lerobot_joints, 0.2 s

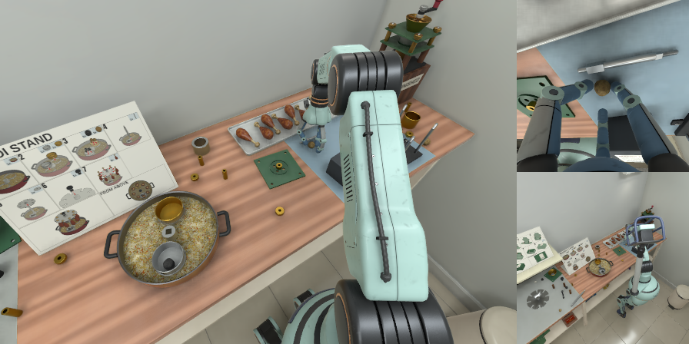R joints 34 50 65 4 71 99, 462 -333 26, -19 12 -98, -71 -70 6, 44, tips 0 -25 147, 14 15 155, -39 22 147. Torso joints 268. Base. Head -32 52. Camera 36 170 650, 52 -33 -79, -53 -85 0
{"j1.pos": 34.4, "j2.pos": 50.5, "j3.pos": 64.9, "j4.pos": 4.2, "j5.pos": 70.7, "j6.pos": 99.4, "grip.pos": 31, "thumb_x.pos": 0.0, "thumb_y.pos": -24.6, "thumb_z.pos": 146.8, "index_x.pos": 13.7, "index_y.pos": 15.2, "index_z.pos": 155.4, "middle_x.pos": -39.0, "middle_y.pos": 22.5, "middle_z.pos": 147.1, "t1.pos": 268.0, "forward.pos": 0.0, "left.pos": 0.0, "turn_left.pos": 0.0, "pan.pos": -32.0, "tilt.pos": 51.9}

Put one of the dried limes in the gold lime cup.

{"j1.pos": 34.4, "j2.pos": 50.6, "j3.pos": 64.9, "j4.pos": 4.3, "j5.pos": 70.7, "j6.pos": 99.4, "grip.pos": 31, "thumb_x.pos": 0.0, "thumb_y.pos": -25.5, "thumb_z.pos": 147.6, "index_x.pos": 15.0, "index_y.pos": 15.4, "index_z.pos": 155.5, "middle_x.pos": -39.5, "middle_y.pos": 22.8, "middle_z.pos": 146.9, "t1.pos": 267.7, "forward.pos": 0.0, "left.pos": 0.2, "turn_left.pos": 0.0, "pan.pos": -31.9, "tilt.pos": 51.9}
